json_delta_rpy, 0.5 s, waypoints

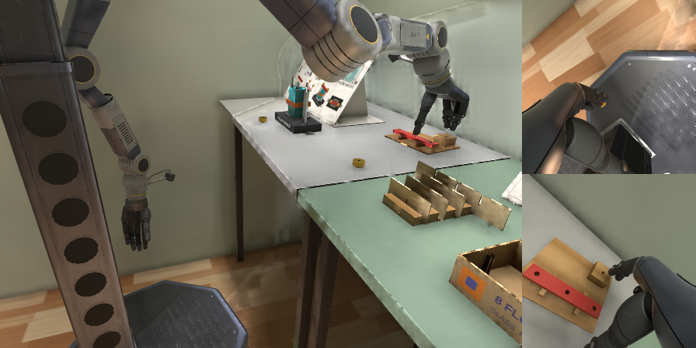R 691 -276 861, 1 -1 -100, 99 -15 1, 96, tips 15 -13 123, 23 106 124, 6 106 125, -11 39 70, -21 37 69. L 42 153 495, -16 -71 -69, 2 -70 72, 96, tips 15 12 123, 21 -106 124, 4 -106 125, -13 -107 122, -28 -104 102. Base. Camera -111 -699 1109, 50 75 -43, 84 -55 1

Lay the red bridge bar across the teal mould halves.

{"right": {"position": {"x": 0.1, "y": 0.8, "z": -10.0}, "grip": 0.81, "thumb": {"thumb_x": 0.1, "thumb_y": 18.1, "thumb_z": 2.0}, "index": {"index_x": 0.0, "index_y": -16.0, "index_z": 1.0}, "middle": {"middle_x": 0.1, "middle_y": -12.0, "middle_z": 0.0}, "ring": {"ring_x": 1.0, "ring_y": 0.1, "ring_z": -3.5}, "little": {"little_x": 0.6, "little_y": 1.4, "little_z": -9.2}}, "left": {"position": {"x": 0.0, "y": -0.1, "z": 0.0}}, "base": {"forward": 0.0, "left": 0.1, "turn_left": 0.0}}
